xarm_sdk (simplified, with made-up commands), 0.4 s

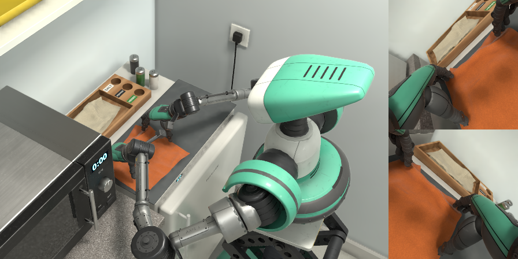R 518 -77 896, 5 -1 -100, 100 0 5, 92, tips 15 -7 124, 21 100 126, 4 100 125, -13 100 121, -28 100 105. L 541 110 894, 4 -2 -100, -96 26 -5, 92, tips 15 6 125, 21 -100 126, 4 -100 126, -12 -100 122, -28 -100 104. Base. Camera -111 995 2211, 29 -63 -72, -89 -46 5
right.set_servo_cartesian([517.7, -77.4, 895.7, 176.9, 0.6, 90.2])
right.set_gripper_position(816)
right.move_thumb(14.8, -6.8, 124.4)
right.move_index(21.1, 100.3, 125.5)
right.move_middle(3.9, 100.2, 125.2)
right.move_ring(-12.7, 100.4, 121.3)
right.move_little(-27.9, 100.2, 104.6)
left.set_servo_cartesian([541.0, 110.1, 893.7, -177.2, -0.4, -105.4])
left.set_gripper_position(811)
left.move_thumb(14.7, 6.4, 124.7)
left.move_index(21.2, -99.8, 125.5)
left.move_middle(4.0, -100.4, 125.6)
left.move_ring(-12.2, -100.4, 121.6)
left.move_little(-28.0, -100.4, 104.4)
base.move(0.0, 0.0, 0.0)

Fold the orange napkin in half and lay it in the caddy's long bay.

right.set_servo_cartesian([520.0, -76.2, 880.1, 177.2, 0.3, 89.4])
right.move_thumb(15.1, -6.2, 124.3)
right.move_index(21.0, 99.9, 125.6)
right.move_middle(4.0, 100.4, 125.2)
right.move_ring(-12.7, 100.6, 121.3)
right.move_little(-27.7, 100.0, 104.9)
left.set_servo_cartesian([540.6, 110.9, 878.8, -177.6, -0.1, -107.0])
left.move_thumb(14.8, 6.5, 124.8)
left.move_index(21.1, -99.8, 125.5)
left.move_middle(4.1, -100.6, 125.6)
left.move_ring(-12.2, -100.6, 121.6)
left.move_little(-27.9, -100.4, 104.3)
base.move(0.1, 0.0, 0.0)
